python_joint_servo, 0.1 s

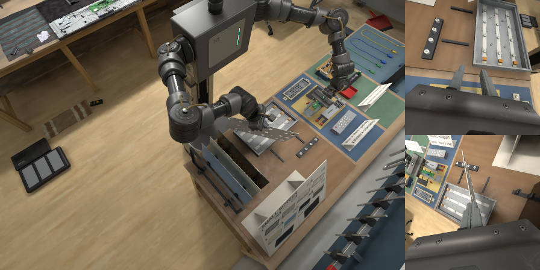R joints 104 32 -106 124 -48 -17 -34, 509 -75 275, 35 46 -82, 57 -80 -20, 0. L joints 86 43 -129 71 -20 47 -137, 569 293 96, -6 -71 -71, -100 8 0, 36. Torso joints 856. Base. Camera 689 -577 1121, -36 26 -90, 64 77 -3
right.servo_j([1.817, 0.551, -1.848, 2.165, -0.846, -0.291, -0.586])
right.gripper.move(0.000)
left.servo_j([1.504, 0.745, -2.246, 1.233, -0.350, 0.827, -2.390])
left.gripper.move(0.036)
torso.move(0.856)
base.move(0.000, 0.000, 0.000)

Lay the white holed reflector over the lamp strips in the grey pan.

right.servo_j([1.767, 0.549, -1.815, 2.101, -0.775, -0.170, -0.750])
left.servo_j([1.504, 0.745, -2.246, 1.235, -0.350, 0.827, -2.390])
